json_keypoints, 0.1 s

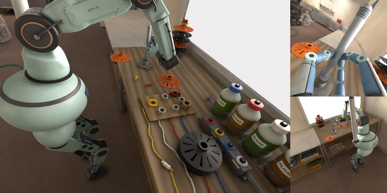R 524 136 955, 9 99 -5, 99 -9 -5, 13, tips 0 -20 145, 6 10 141, -4 10 141. Base. Camera 6 -614 1324, 44 60 -67, 85 -51 10
{"arm": {"points": [513.3, 16.7, 960.4, 507.8, 137.6, 955.5, 540.6, 134.5, 954.0], "thumb": [0.0, -20.5, 145.2], "index": [6.4, 10.0, 141.1], "middle": [-4.1, 10.4, 140.8]}, "base": [0.0, 0.0, 0.000]}

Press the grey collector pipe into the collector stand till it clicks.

{"arm": {"points": [513.3, 16.7, 958.5, 508.2, 137.6, 953.5, 540.2, 134.6, 952.0], "thumb": [0.0, 8.6, 128.2], "index": [-14.6, -8.0, 122.1], "middle": [14.8, -8.6, 121.8]}, "base": [0.0, 0.2, 0.000]}
